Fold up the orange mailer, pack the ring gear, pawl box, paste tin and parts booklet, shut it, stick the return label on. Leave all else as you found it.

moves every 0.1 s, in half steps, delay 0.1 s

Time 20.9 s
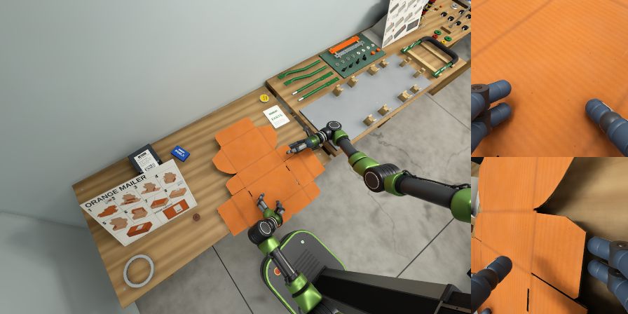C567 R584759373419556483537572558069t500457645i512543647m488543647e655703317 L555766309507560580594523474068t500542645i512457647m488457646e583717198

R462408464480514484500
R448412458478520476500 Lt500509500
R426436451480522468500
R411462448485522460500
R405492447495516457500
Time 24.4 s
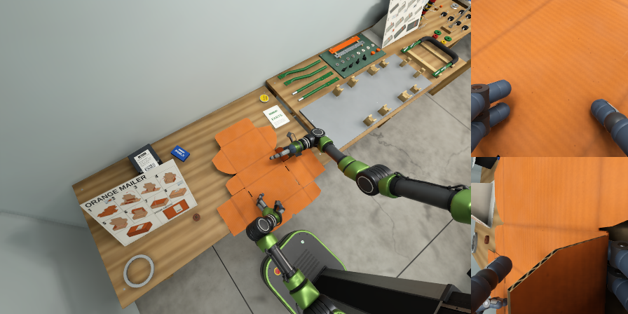C567 R563760364417553481537577552070t500457645i512545647m488543647e647703315 L555767309511566574595515473075t500549645i512457647m488456646e581717202

Ri500497500 L499514507464486476500t500480499i500511499m500512500
Ri500496500 L499516512472466479500t500468495i500519497m500521498
Ri500495500 L501518515482446483500t500467493i500520496m500525497
Ri500494500 L505520518489430483500t500510501i500490501m500499502
L508520519492422486500
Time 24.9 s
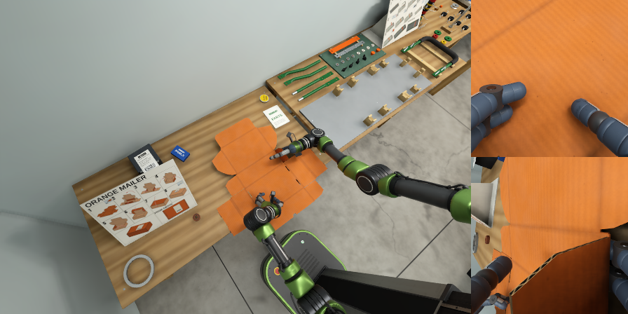C567 R562760364417553481537577551071t500457645i512546647m488543647e647703315 L553766312509578562599500486039t500524642i512474644m488460644e577716208

Ri500493500 L509522516494424489500m500495503
R501496497504498500500i500493499 L504526516493430495500m500495503
R502498495520484503500i500493499 L502530512491440505500m500496503
R507496487534472509500i500493499 L503534510491452512500
R515488478533470510500i500493499 L504534503492468511500m500496504
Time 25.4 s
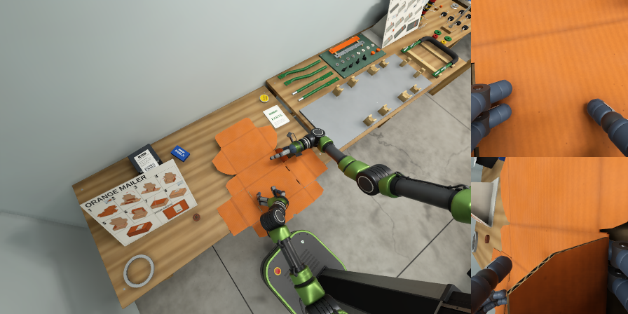C567 R563759364417553481536576554070t500457645i512545646m488543647e646702315 L553766317479580556594501534069t500544645i512458647m488458645e583717201

R524478469525474509500i500492500
R529474461538480516500
R533480455559482525500
R530494454580480530500m500496499 Lt500501501m500498501
R529508457591476530500
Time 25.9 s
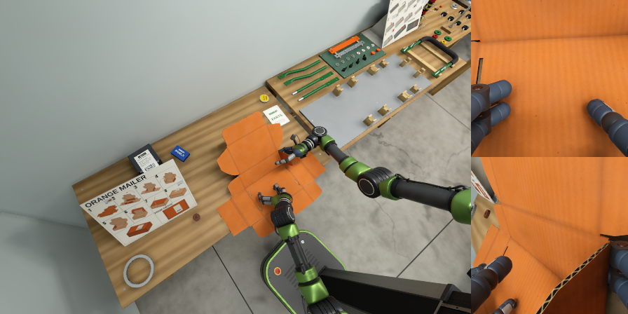C567 R567756359415549480517561577071t500457645i512543646m488546647e649705311 L553767319466580550588508546069t500544645i512458646m488456648e584717201

R526520461594472526500m500495499
R523528467596468526500 Lm500499500
R521534475592460523500
R516540482585452522500
R509540488570454517500m500500501 L498526492
